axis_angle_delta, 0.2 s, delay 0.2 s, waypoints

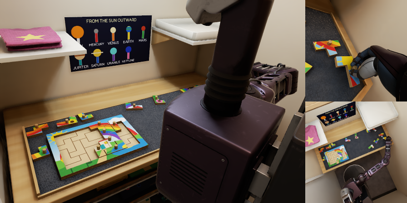R 220 -774 66, 0 0 -100, 27 -96 0, 6, tips 13 30 104, 20 47 105, 6 49 105, -8 35 52, -18 34 47. Base. Camera -66 323 572, 55 -68 -49, -75 -66 7

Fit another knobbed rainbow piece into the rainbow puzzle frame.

position: 3.4 8.3 1.0; rotation: -0.01 0.00 1.00 11.0; gripper: 0.0; thumb: 0.1 0.3 -0.1; index: 0.0 0.1 0.0; middle: 0.0 -0.2 0.0; ring: 0.0 0.0 0.0; little: 0.0 0.0 0.0
base: 0.0 0.0 0.0
